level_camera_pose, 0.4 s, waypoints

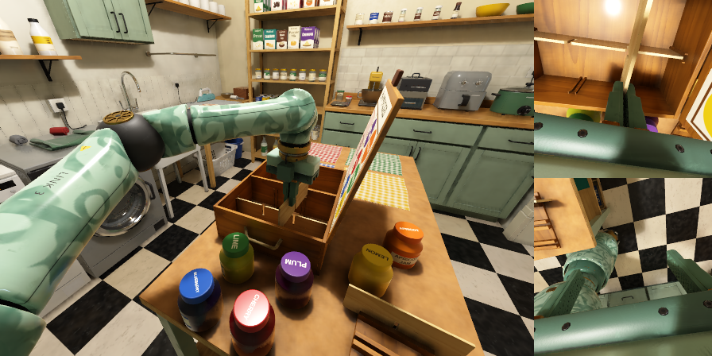R 410 213 -21, -2 100 -5, 91 0 -42, 110. L 57 298 409, -1 100 1, 85 1 -52, 3. Base. Head 25 30. Camera 449, 0 50 87, 100 0 0
R602553245498600495591500458110 L514574352499600501585501448003 B500500500 E500500

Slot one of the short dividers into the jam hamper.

L515575352500600501590501456000
